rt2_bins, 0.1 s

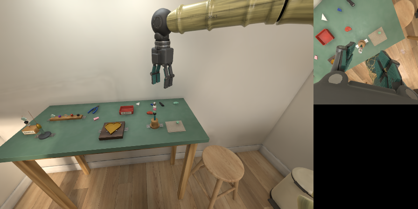R 667 -113 263, 0 -1 -100, -77 -63 0, 64. Camera 139 -13 468, 84 -12 -53, -14 -99 0

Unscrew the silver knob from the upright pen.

0 128 133 123 129 129 113 110
